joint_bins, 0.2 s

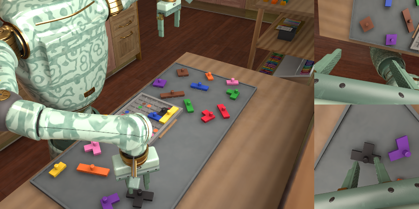R joints 99 35 -97 70 -119 98 44, 615 -255 856, 0 0 -100, -62 -78 0, 34. L joints 118 87 -81 137 159 -134 103, 321 351 1022, 0 0 -100, 0 -100 0, 110. Torso joints 248. Base. Camera 929 -578 1491, -47 63 -62, 82 57 -3

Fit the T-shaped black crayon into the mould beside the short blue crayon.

124 126 128 125 128 124 129 71 128 128 128 128 128 128 128 255 128 128 128 128
